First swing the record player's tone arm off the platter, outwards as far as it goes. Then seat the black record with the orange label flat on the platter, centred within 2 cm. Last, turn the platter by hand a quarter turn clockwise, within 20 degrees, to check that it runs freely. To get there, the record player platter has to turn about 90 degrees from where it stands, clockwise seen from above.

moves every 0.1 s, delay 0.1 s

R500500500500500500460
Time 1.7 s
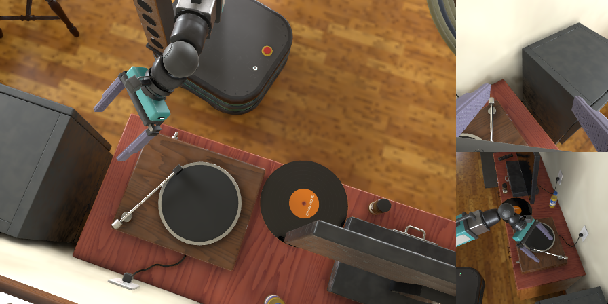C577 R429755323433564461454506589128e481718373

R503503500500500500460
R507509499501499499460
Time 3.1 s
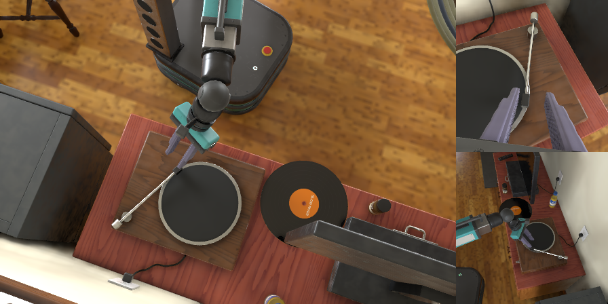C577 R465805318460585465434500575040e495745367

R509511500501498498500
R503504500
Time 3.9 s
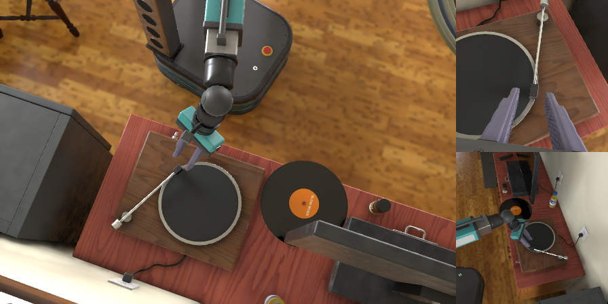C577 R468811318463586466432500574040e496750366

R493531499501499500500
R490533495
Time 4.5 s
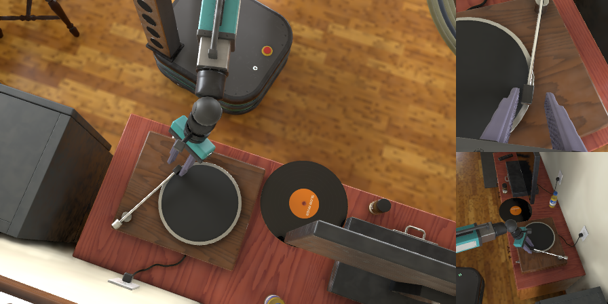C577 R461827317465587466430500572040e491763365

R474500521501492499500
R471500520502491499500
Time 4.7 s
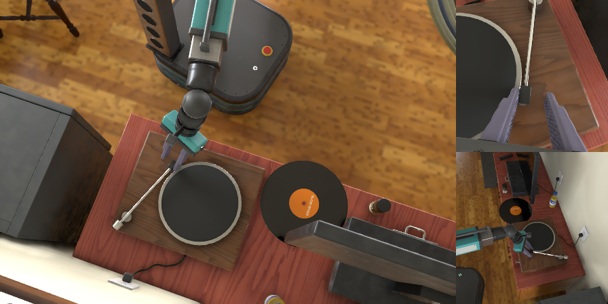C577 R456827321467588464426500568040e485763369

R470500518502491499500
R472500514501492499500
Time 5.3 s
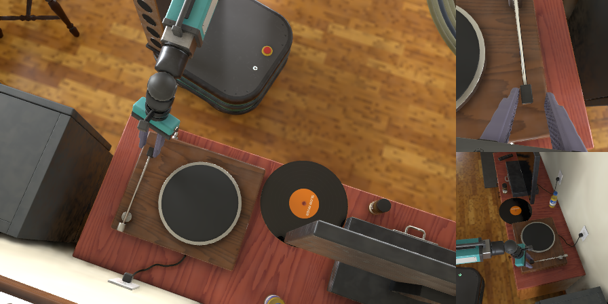C577 R441827330475589462417500555041e468762380

R497500501
hold
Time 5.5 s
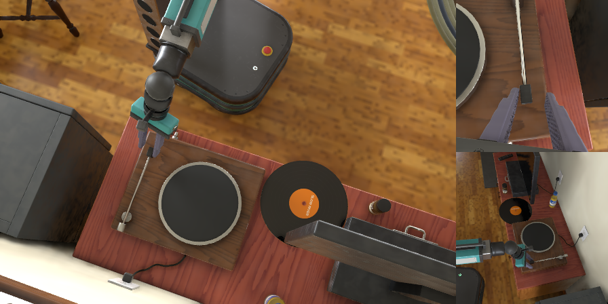C577 R441827330476589462416501554041e466761380

hold
R501495498
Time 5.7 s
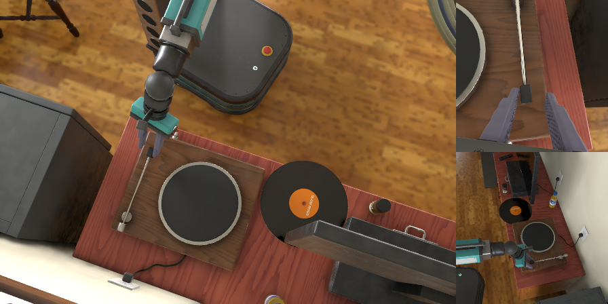C577 R441827330476589462416501554041e466761380

R505489496
R508476494500501502500
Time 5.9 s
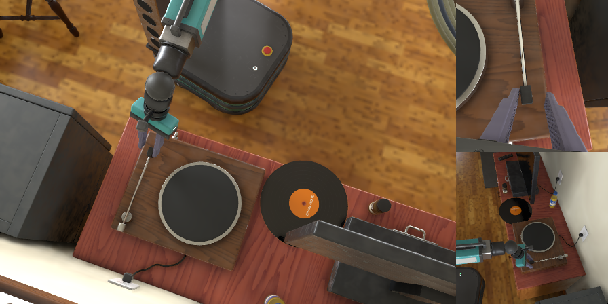C577 R441826329476589462416500554040e467761379

R509468491500499503492
R517472486500496507500
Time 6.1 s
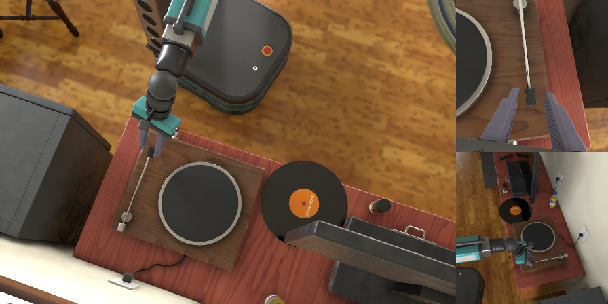C577 R443820328474589462416499555040e469757378

R527482480499493511500
R538491478499492515500
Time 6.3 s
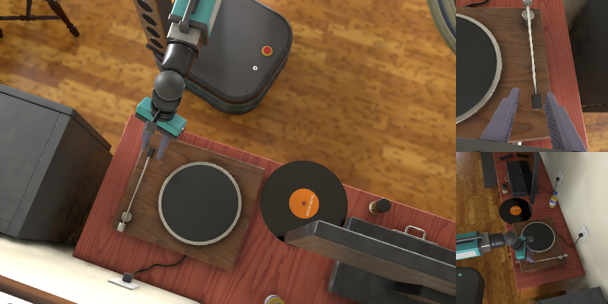C577 R447815325471587461414494551033e473753376

R545497480499491517500
R550501483498490517500
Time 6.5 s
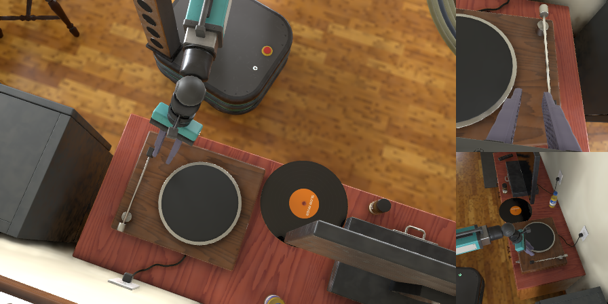C577 R456813320463583459413484546032e483753374

R553502486498489516500
R554503491499489516500
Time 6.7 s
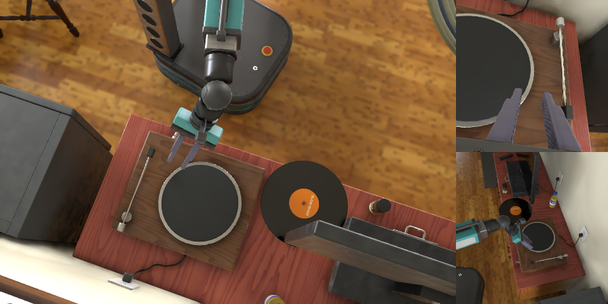C577 R466814316456578455412473540032e496756373

R555504495499490516500
R555506499499490516500
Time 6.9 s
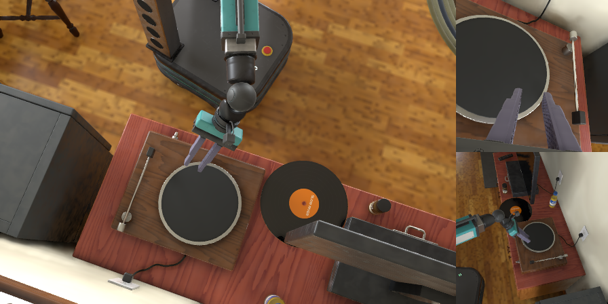C577 R478814315450572451413462533032e508760373

R554506502499490516500
R554507505499490516500
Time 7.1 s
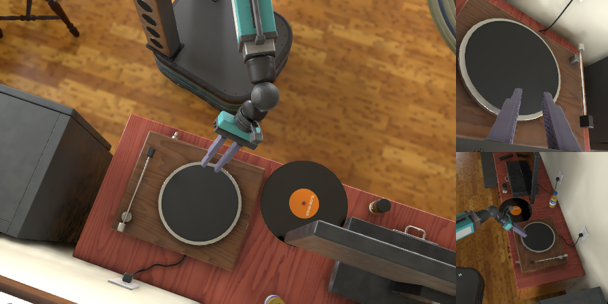C577 R490815314446565447416452527032e521765375

R554507507499490517500
R552508511499490517500
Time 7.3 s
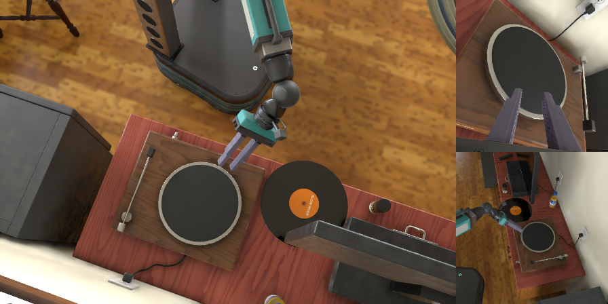C577 R502817316442557442421442521032e533770379

R551508513499490516500
R548507516499490516500
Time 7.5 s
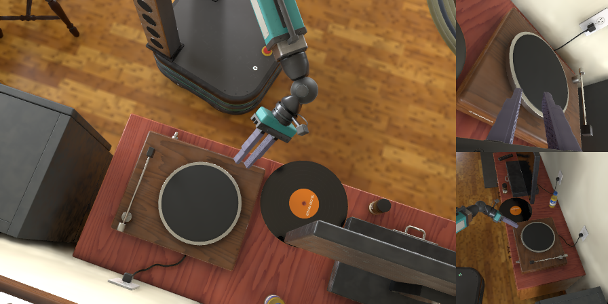C577 R513818318439549437428432516032e544776383

R545507518500490517500
R542506520500490517500
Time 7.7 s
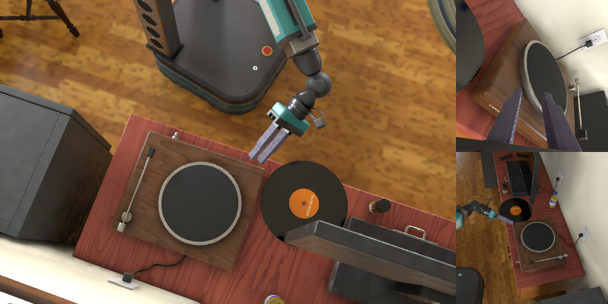C577 R523820321439541432436424512032e553782388

R541506520499490516500
R540506519499489516500
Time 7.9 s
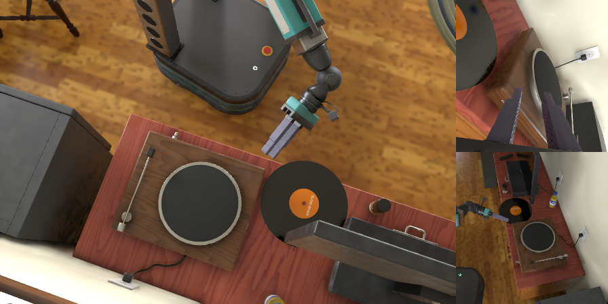C577 R532821326439533428446416507032e561787394

R539508517499489517500
R542512511500490517500
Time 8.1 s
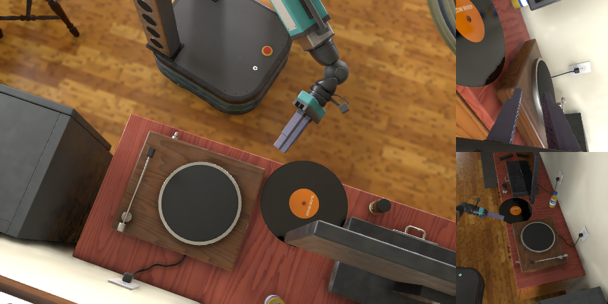C577 R541823330442525423456410504032e567793400

R547516505500490517500
R550519502499490517500
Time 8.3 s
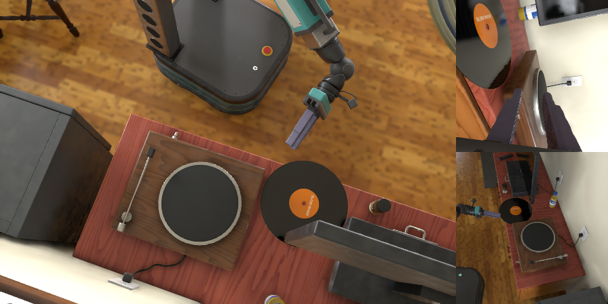C577 R550825332445518419468405501032e572800405

R550522502499490516500
R548523501499491515500
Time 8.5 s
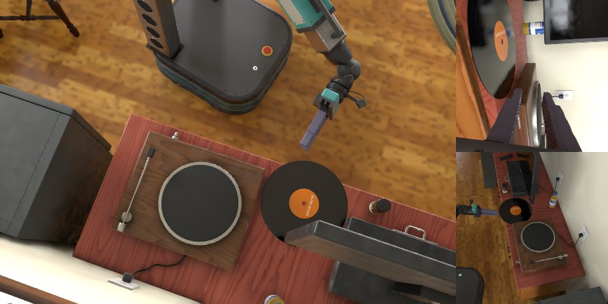C577 R561830332449510414480402500032e580808407

R543521501499492514500
R532516501500493511500
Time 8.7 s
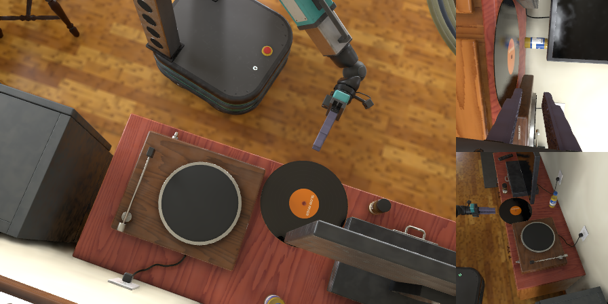C577 R571834332454504411491400500032e586816408

R519510501500496506500
R509504500500498502500
